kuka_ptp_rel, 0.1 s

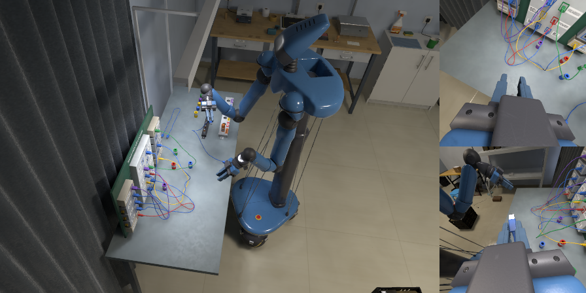R joints 9 17 123 80 -112 -45, 456 -71 351, 4 92 -40, 100 -2 4, 15. L joints 22 -3 143 15 -98 -14, 468 311 253, 70 0 -71, 1 -100 0, 26. Torso joints 690. Base. Camera 765 1453 1686, -17 -68 -71, -98 20 5

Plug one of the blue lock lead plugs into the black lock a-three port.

R: PTP_REL {A1 -0.10, A2 2.87, A3 1.79, A4 2.66, A5 0.58, A6 4.95}
R: GRIP(0.0)
